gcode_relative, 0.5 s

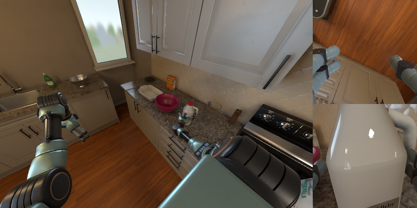R 485 -711 143, 34 -94 0, -94 -34 0, 111, tips 0 -65 146, 12 64 147, -12 64 147. L 650 67 298, 0 0 -100, 89 45 0, 71, tips 0 45 146, 12 -43 147, -12 -44 147. Camera 122 -56 797, 61 -48 -63, -62 -78 0

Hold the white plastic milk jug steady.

T1 G91 G1 X0.1 Y-0.7 Z0.0 A0.0 B0.0 C0.0 S92.7
T1 M100 (thumb) 0.0 5.3 0.2
T1 M100 (index) 0.0 -8.8 0.0
T1 M100 (middle) 0.0 -8.8 0.0
T2 G91 G1 X0.0 Y0.0 Z0.0 A0.0 B0.0 C0.0 S72.0
